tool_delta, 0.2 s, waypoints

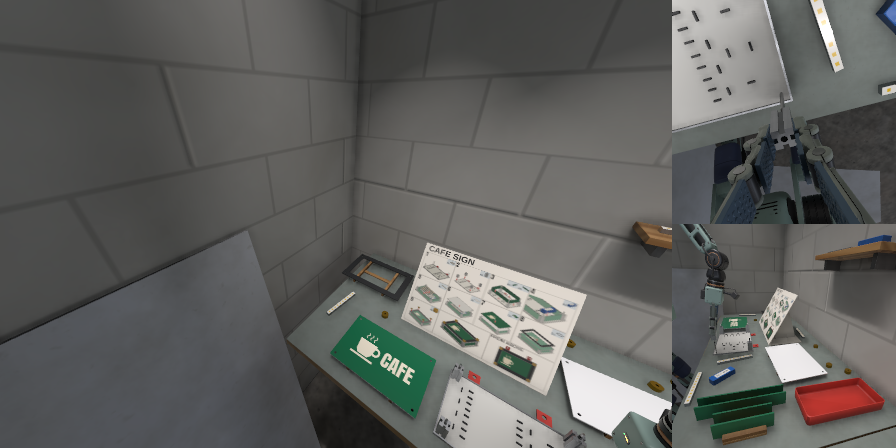R 458 595 86, -12 98 -15, 80 0 -60, 21. Base. Head 37 29. Camera 721, 0 49 87, 100 0 0

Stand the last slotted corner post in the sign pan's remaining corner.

R501501503500500500479 B500500500
